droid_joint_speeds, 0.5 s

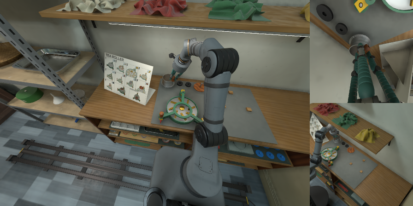R joints 10 -30 27 85 -9 56 85, 671 156 137, 30 19 -94, -94 -8 -32, 29. Torso joints 690. Base. Camera 12 182 675, 58 11 -81, 18 -98 0

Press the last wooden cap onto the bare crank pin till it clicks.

[0.83, -0.75, -0.15, 0.63, 1.45, -0.91, -1.28, 0.86, 0.000, 0.000, 0.000, 0.000]
